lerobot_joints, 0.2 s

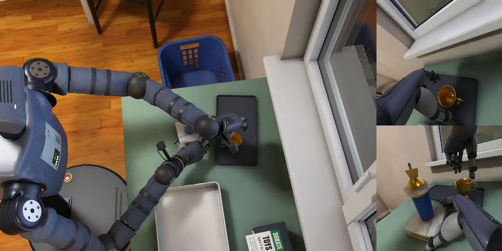R joints 33 12 -55 86 -146 30 -125, 550 139 29, -3 77 -63, 97 18 18, 96, tips 15 -12 123, 21 106 124, 4 106 125, -13 107 122, -28 104 102. L joints 68 7 -58 61 18 -96 78, 704 101 118, 2 -1 -100, -77 -64 -1, 83, tips 15 2 124, 24 -96 126, 6 -96 125, -10 -40 66, -21 -39 60. Torso joints 629. Base. Camera 590 -575 1607, -3 44 -90, 100 -3 -4
{"right_j1.pos": 33.2, "right_j2.pos": 11.8, "right_j3.pos": -54.6, "right_j4.pos": 86.1, "right_j5.pos": -146.0, "right_j6.pos": 30.4, "right_j7.pos": -125.5, "right_grip.pos": 100, "right_thumb_x.pos": 15.0, "right_thumb_y.pos": -12.0, "right_thumb_z.pos": 123.1, "right_index_x.pos": 21.1, "right_index_y.pos": 105.7, "right_index_z.pos": 124.2, "right_middle_x.pos": 4.0, "right_middle_y.pos": 106.3, "right_middle_z.pos": 125.3, "right_ring_x.pos": -12.5, "right_ring_y.pos": 106.7, "right_ring_z.pos": 121.6, "right_little_x.pos": -28.1, "right_little_y.pos": 104.4, "right_little_z.pos": 102.2, "left_j1.pos": 67.8, "left_j2.pos": 6.9, "left_j3.pos": -57.5, "left_j4.pos": 61.4, "left_j5.pos": 18.4, "left_j6.pos": -95.7, "left_j7.pos": 78.1, "left_grip.pos": 87, "left_thumb_x.pos": 15.1, "left_thumb_y.pos": 2.4, "left_thumb_z.pos": 124.2, "left_index_x.pos": 23.6, "left_index_y.pos": -95.7, "left_index_z.pos": 125.5, "left_middle_x.pos": 5.8, "left_middle_y.pos": -95.5, "left_middle_z.pos": 125.0, "left_ring_x.pos": -9.8, "left_ring_y.pos": -40.2, "left_ring_z.pos": 65.7, "left_little_x.pos": -21.2, "left_little_y.pos": -39.4, "left_little_z.pos": 59.6, "t1.pos": 628.9, "forward.pos": 0.0, "left.pos": 0.0, "turn_left.pos": 0.0}

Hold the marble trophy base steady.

{"right_j1.pos": 32.6, "right_j2.pos": 9.8, "right_j3.pos": -54.7, "right_j4.pos": 84.7, "right_j5.pos": -148.0, "right_j6.pos": 30.2, "right_j7.pos": -125.0, "right_grip.pos": 100, "right_thumb_x.pos": 14.9, "right_thumb_y.pos": -12.0, "right_thumb_z.pos": 123.1, "right_index_x.pos": 21.1, "right_index_y.pos": 105.6, "right_index_z.pos": 124.3, "right_middle_x.pos": 3.9, "right_middle_y.pos": 106.3, "right_middle_z.pos": 125.3, "right_ring_x.pos": -12.6, "right_ring_y.pos": 106.7, "right_ring_z.pos": 121.6, "right_little_x.pos": -28.1, "right_little_y.pos": 104.3, "right_little_z.pos": 102.2, "left_j1.pos": 67.7, "left_j2.pos": 6.3, "left_j3.pos": -57.7, "left_j4.pos": 59.8, "left_j5.pos": 18.4, "left_j6.pos": -95.2, "left_j7.pos": 77.8, "left_grip.pos": 86, "left_thumb_x.pos": 15.2, "left_thumb_y.pos": 2.3, "left_thumb_z.pos": 124.3, "left_index_x.pos": 23.6, "left_index_y.pos": -95.9, "left_index_z.pos": 125.5, "left_middle_x.pos": 5.7, "left_middle_y.pos": -95.7, "left_middle_z.pos": 125.0, "left_ring_x.pos": -9.9, "left_ring_y.pos": -40.1, "left_ring_z.pos": 65.6, "left_little_x.pos": -20.8, "left_little_y.pos": -39.4, "left_little_z.pos": 59.9, "t1.pos": 628.9, "forward.pos": 0.0, "left.pos": 0.0, "turn_left.pos": 0.0}
